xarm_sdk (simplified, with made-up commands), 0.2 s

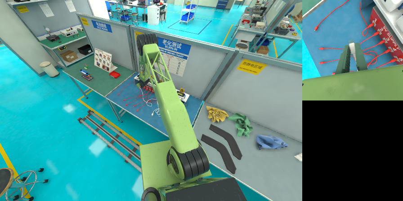R 979 178 162, 51 29 -81, 48 -88 -1, 15. Base. Head -10 52. Camera 14 181 1088, 61 -11 -79, -17 -99 0
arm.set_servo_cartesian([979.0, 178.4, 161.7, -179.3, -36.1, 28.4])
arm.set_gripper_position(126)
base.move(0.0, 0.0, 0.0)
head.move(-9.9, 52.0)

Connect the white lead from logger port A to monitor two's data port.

arm.set_servo_cartesian([992.0, 162.3, 165.5, -179.9, -35.8, 17.6])
arm.set_gripper_position(0)
base.move(-0.2, -0.2, 0.0)
